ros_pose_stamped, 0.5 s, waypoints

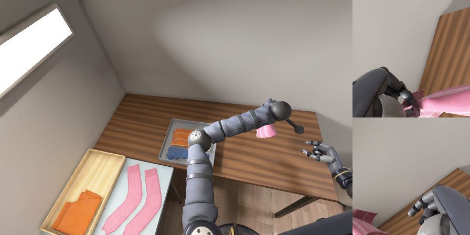R 530 -190 192, 44 88 -18, 89 -45 0, 21, tips 15 22 124, 15 72 125, 7 44 75, -10 40 66, -21 39 60. L 633 -5 260, 21 32 -93, -84 55 0, 0, tips 15 -41 123, 17 -55 124, 7 -45 62, -10 -43 56, -22 -42 51. Base. Camera 54 213 972, 58 24 -78, 21 -97 -14
right_pose: {position: {x: 0.5302, y: -0.1895, z: 0.1922}, orientation: {x: -0.653, y: -0.402, z: -0.546, w: 0.336}}
right_gripper: {position: 0.0213}
right_thumb: {thumb_x: 0.0152, thumb_y: 0.0216, thumb_z: 0.1241}
right_index: {index_x: 0.0153, index_y: 0.0721, index_z: 0.1254}
right_middle: {middle_x: 0.0067, middle_y: 0.0437, middle_z: 0.0747}
right_ring: {ring_x: -0.0101, ring_y: 0.0400, ring_z: 0.0659}
right_little: {little_x: -0.0211, little_y: 0.0394, little_z: 0.0596}
left_pose: {position: {x: 0.6333, y: -0.0053, z: 0.2602}, orientation: {x: -0.465, y: 0.864, z: 0.092, w: 0.169}}
left_gripper: {position: 0.0000}
left_thumb: {thumb_x: 0.0153, thumb_y: -0.0406, thumb_z: 0.1233}
left_index: {index_x: 0.0166, index_y: -0.0545, index_z: 0.1242}
left_middle: {middle_x: 0.0068, middle_y: -0.0450, middle_z: 0.0624}
left_ring: {ring_x: -0.0102, ring_y: -0.0428, ring_z: 0.0562}
left_little: {little_x: -0.0220, little_y: -0.0419, little_z: 0.0512}
base: {forward: 0.0000, left: 0.0000, turn_left: 0.000}

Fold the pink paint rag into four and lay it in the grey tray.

right_pose: {position: {x: 0.5355, y: -0.1244, z: 0.2099}, orientation: {x: -0.689, y: -0.353, z: -0.564, w: 0.286}}
right_gripper: {position: 0.0305}
right_thumb: {thumb_x: 0.0150, thumb_y: 0.0148, thumb_z: 0.1241}
right_index: {index_x: 0.0153, index_y: 0.0791, index_z: 0.1254}
right_middle: {middle_x: 0.0066, middle_y: 0.0436, middle_z: 0.0747}
right_ring: {ring_x: -0.0102, ring_y: 0.0399, ring_z: 0.0658}
right_little: {little_x: -0.0208, little_y: 0.0394, little_z: 0.0597}
left_pose: {position: {x: 0.6332, y: -0.0048, z: 0.2603}, orientation: {x: -0.466, y: 0.864, z: 0.092, w: 0.169}}
left_thumb: {thumb_x: 0.0188, thumb_y: -0.0671, thumb_z: 0.1099}
left_index: {index_x: 0.0214, index_y: -0.0292, index_z: 0.1112}
left_ring: {ring_x: -0.0103, ring_y: -0.0430, ring_z: 0.0561}
left_little: {little_x: -0.0217, little_y: -0.0419, little_z: 0.0512}
